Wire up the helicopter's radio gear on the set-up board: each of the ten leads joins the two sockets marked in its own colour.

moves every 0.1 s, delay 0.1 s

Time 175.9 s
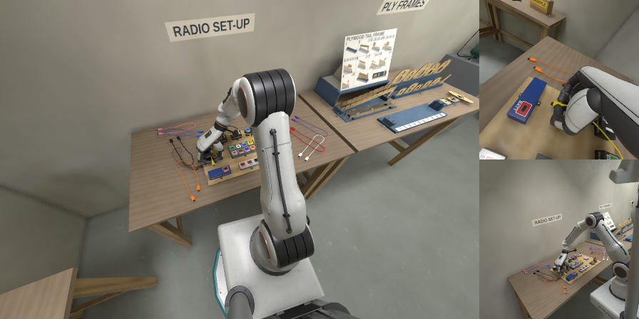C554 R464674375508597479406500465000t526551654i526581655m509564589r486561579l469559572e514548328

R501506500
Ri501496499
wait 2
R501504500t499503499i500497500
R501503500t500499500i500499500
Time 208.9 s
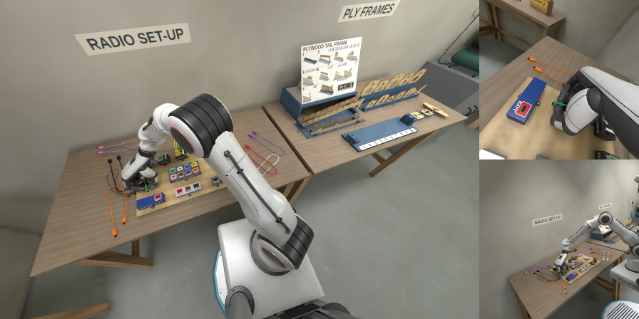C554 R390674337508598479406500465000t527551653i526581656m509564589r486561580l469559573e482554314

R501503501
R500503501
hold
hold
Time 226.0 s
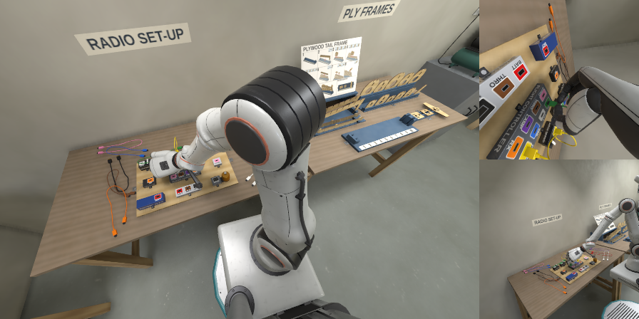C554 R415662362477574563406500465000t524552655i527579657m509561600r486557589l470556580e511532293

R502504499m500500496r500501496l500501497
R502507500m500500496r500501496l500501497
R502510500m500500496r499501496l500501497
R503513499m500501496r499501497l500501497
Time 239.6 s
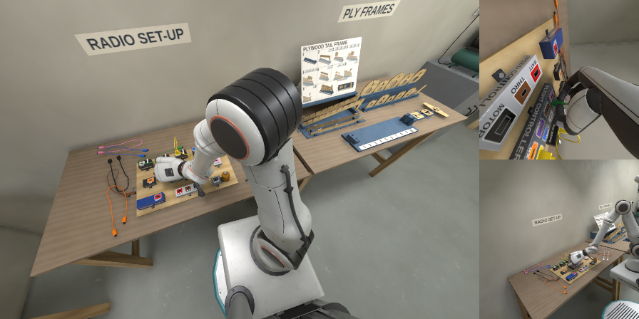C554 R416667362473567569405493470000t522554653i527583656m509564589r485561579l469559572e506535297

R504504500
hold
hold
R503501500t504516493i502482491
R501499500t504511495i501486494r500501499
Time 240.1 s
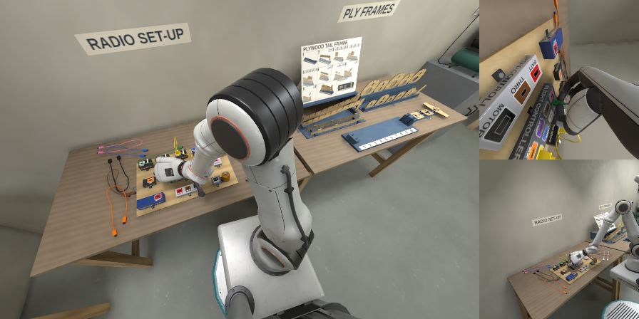C554 R416667362473567570405493470000t522554653i527583656m509564589r485561579l469559572e506535297

R501499500t503508496i501490495
Rt503506497i501492496
R501498500t502505498i501494497
R501497500t501504498i500495498
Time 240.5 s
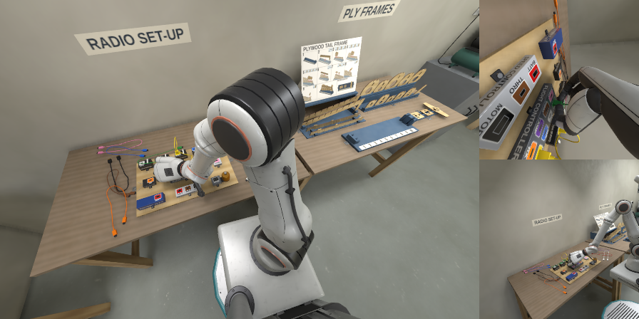C554 R416667362474567570405494470000t523553654i526583656m509564589r486561579l469559572e506534296

Rt501503498i500496498
hold
Rt501503499i501496499r499500500
hold
Rt500502499i500497499
R501499500t500501499i500499499r501500500
R501499499t500499500i500500499
Rt500499500i500501500
R502498497t500498500i499502500
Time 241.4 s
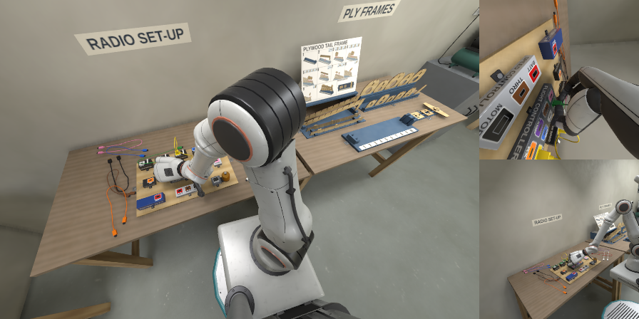C554 R416666362474567570405494470002t523551654i525584656m509564589r486561579l469559572e506534296

R504496493t500497500i499502500
R505492488i500503500
R507486483t501497500i500501500m500499504r499499502l500499502
R508480482m500499508r499498506l501496504
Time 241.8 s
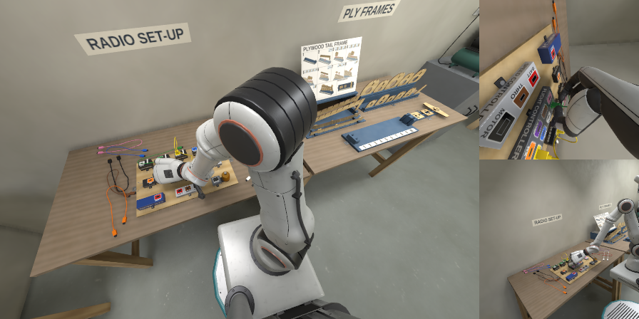C554 R418663357474567570405494470006t523548654i525587656m509564590r486561580l469559572e511532291

R504475489500501501500t501498500m500499508r500495507l501497507
R500472499501502503500m499500509r500498508l501499504
R502465508501504504500i500501500m499500508l501500503
R508458513500507505500m500498505r500501505l501500502
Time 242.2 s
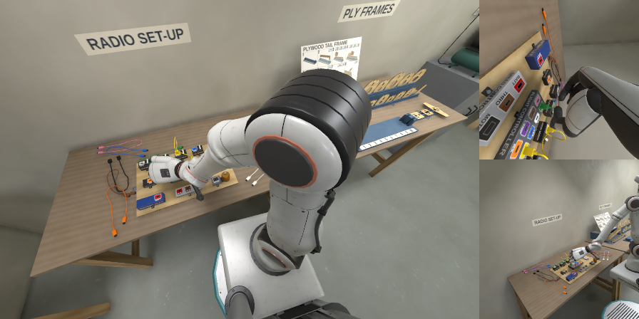C554 R419651355473565571404491473007t524546654i525587656m509562601r486557589l469556579e521529283

R514458516499509505500m500500503r500500503l500500502
R517464517499509504500t500499501m500500502r500500503l500500502
R515472514499508503500r500500502l500500502
R512481510500506502500i500499500r500500502l501500502
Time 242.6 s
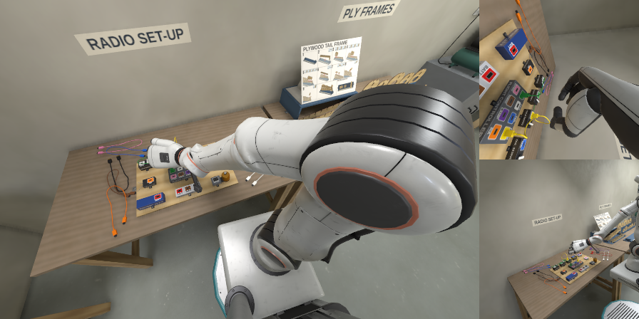C554 R425635362478565573402484485008t524545655i525588656m509562604r486557593l469556582e533528274

R506490505m500500501l501500503
R503497502
R501499501
hold
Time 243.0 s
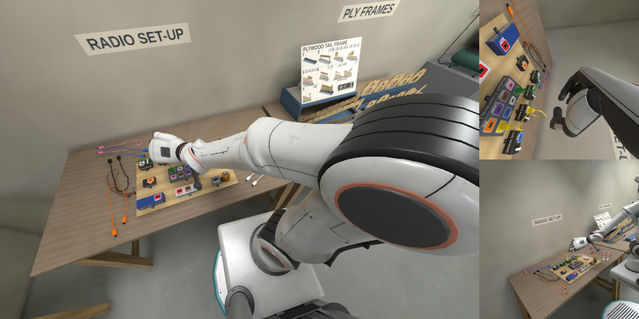C554 R427632364480565574402483487008t524545655i525588657m509561605r486557594l470556584e534528272

hold
hold
B499503500
B497512500
B494524500
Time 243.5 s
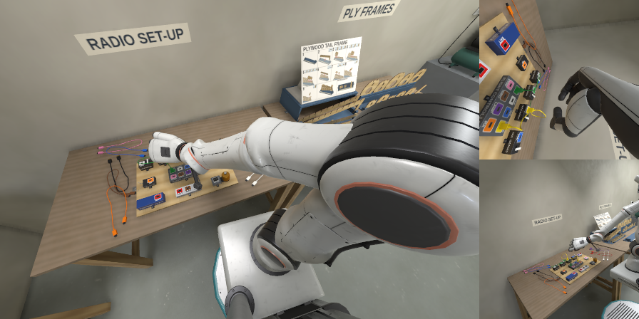C554 R427632363480564574402483488008t524545655i525588657m509561605r486557594l470556585e534528272

B490536500
B487546500
B485554500
B484558500
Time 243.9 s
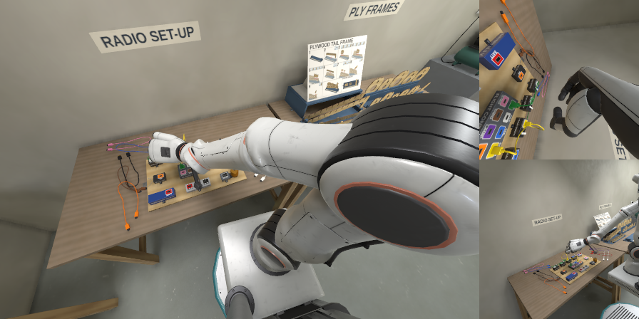C554 R427632363479564574402483487008t524545655i525588657m509561605r486557594l470556585e531528270

B484559500
B484559500
B485555501
B487549501
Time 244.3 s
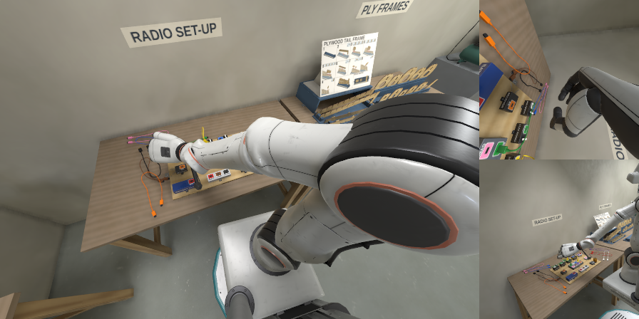C554 R427632364480564574402483488008t524545655i525588657m509561605r486557594l470556585e535528272

B490540500
B492530500
B495517500
hold
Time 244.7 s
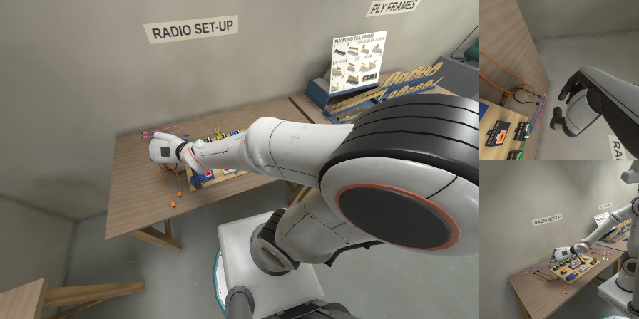C554 R427632364480564574402484488008t524545655i525588657m509561605r486557594l470556585e535528272

hold
hold
hold
hold
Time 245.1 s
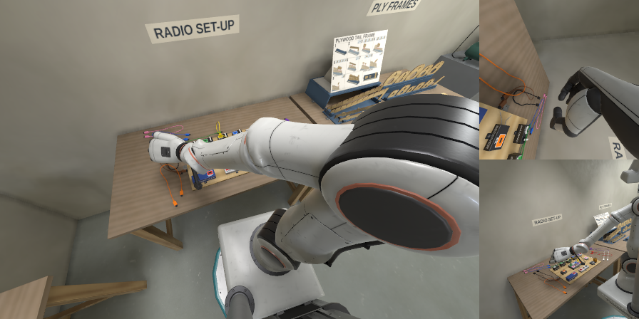C554 R427632364480564574402483488008t524545655i525588657m509561605r486557594l470556585e534528272

hold
hold
R505491504499502500500
R508483510497503501500
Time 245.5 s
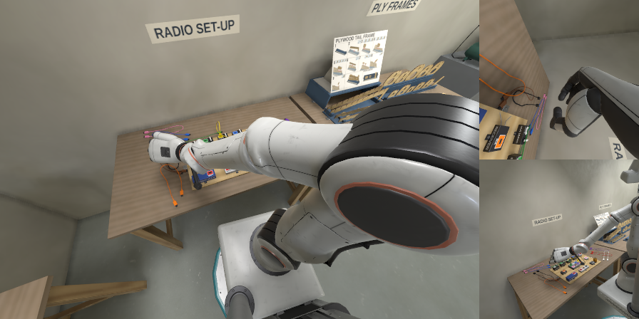C554 R427632364480565574402484488008t524545655i525588657m509561605r486557594l470556585e535528271

R513482517494506502500
R518487521491509502500
R518489522492509502500
R516493519493508501500
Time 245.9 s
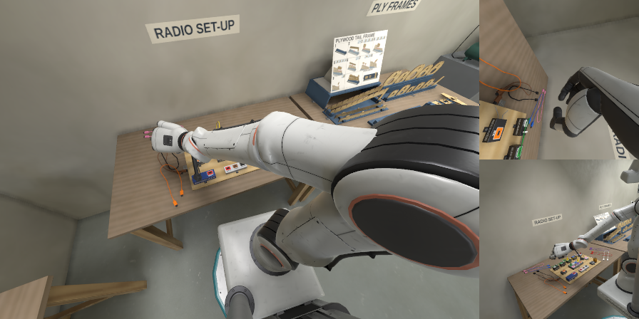C554 R433626371485571568402480500008t524545655i525588657m509561605r486557594l470556585e537528269

R514495518494507501500
R514495517495507501500
R513496515496506501500
R513496514496505501500
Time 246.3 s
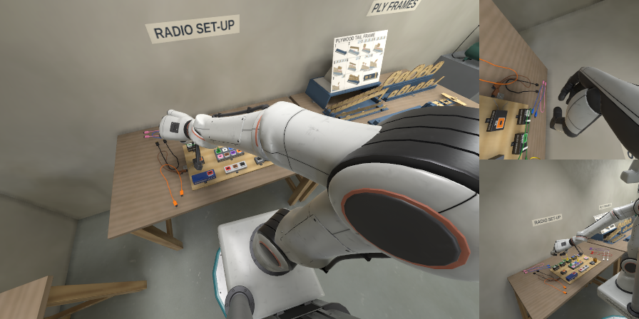C554 R439625378491577563403479511008t524545655i525588657m509561605r486557594l470556585e536528269

R512496514495505501500
R512497515495506501500
R513497516495506501500
R514498516495506502500
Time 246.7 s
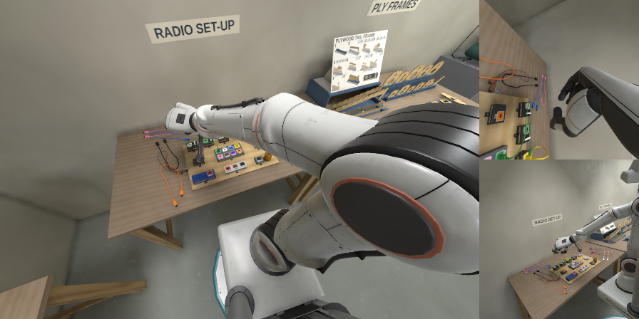C554 R443624384494581558404478519008t524545655i525588657m509561605r486557594l470556585e534528270

R514497517495506502500
R515498517495507501500
R517497520494508501500
R519498523493508502500
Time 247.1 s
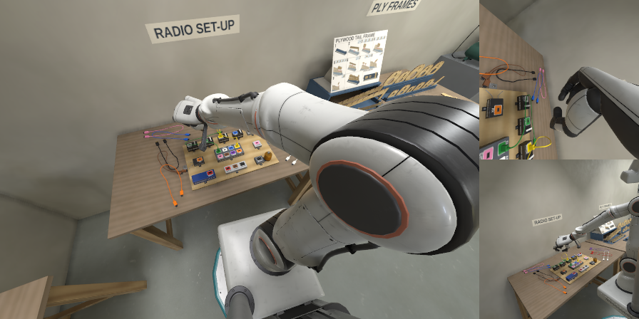C554 R449623391497586552407478530008t524545655i525588657m509561605r486557594l470556585e532528273

R520498526492509502500
R523499528491510502500
R526498532490511502500
R529499535489512503500
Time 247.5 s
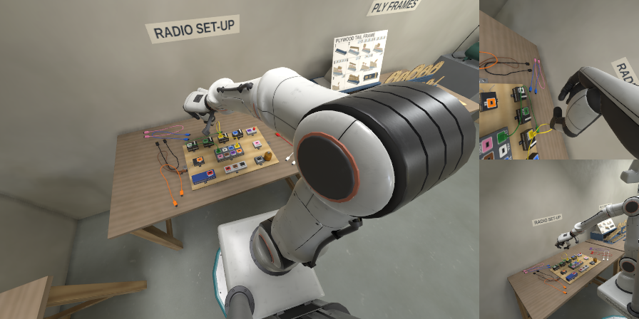C554 R458623402500591540413481545008t524545655i525588657m509561605r486557594l470556585e529528279

R531499539488514503500
R533499541488515503500
R534499542488515503500
R533499540488514503500
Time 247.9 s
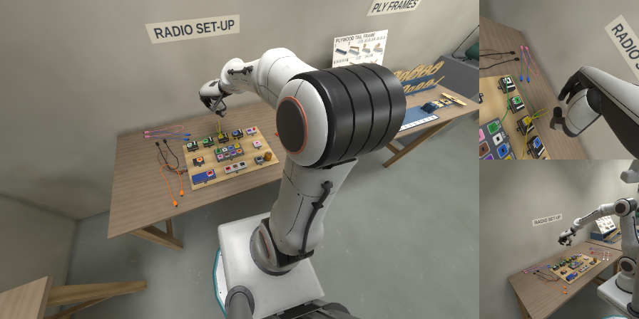C554 R474624420502598519426488566008t524545655i525588657m509561605r486557594l470556585e526531297

R529499536489513502500
R525499530491512502500
R518499522494508502500
R513499515497505501500
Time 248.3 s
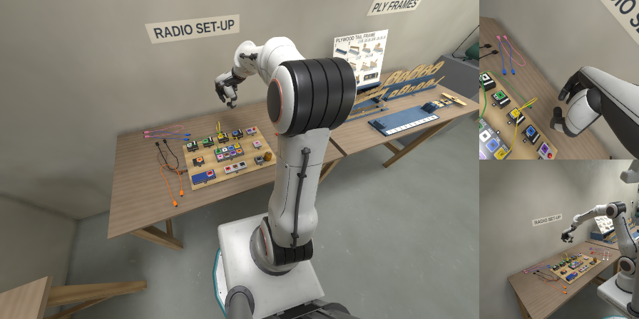C554 R484624433501600503439498579008t524545655i525588657m509561605r486557594l470556585e526535309

R506499507499502500500
hold
hold
hold
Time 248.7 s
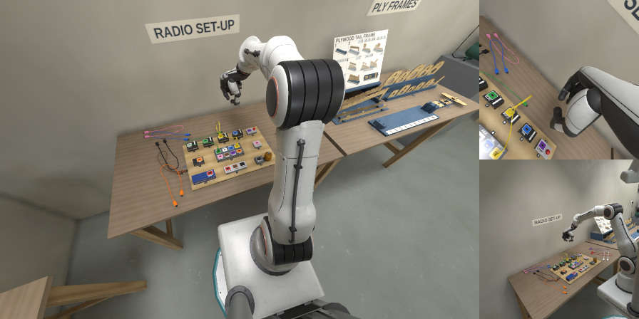C554 R488624437500600499442500581008t524545655i525588657m509561605r486557594l470556585e526537314

hold
hold
R500498499
hold
hold
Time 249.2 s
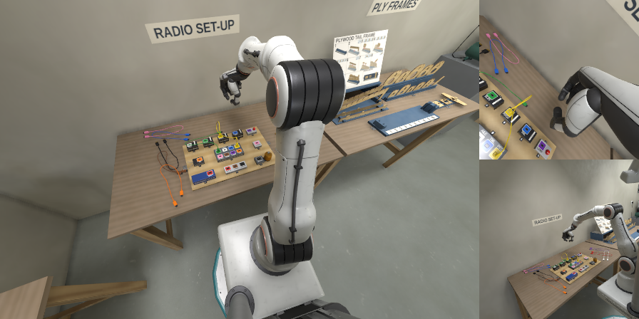C554 R488624437500600500442500581008t524545655i525588657m509561605r486557594l470556585e526537313

hold
R493505496499499500500t500505500i500495500
R483511493498497500500
R469512489498494500500t500505500i500495500
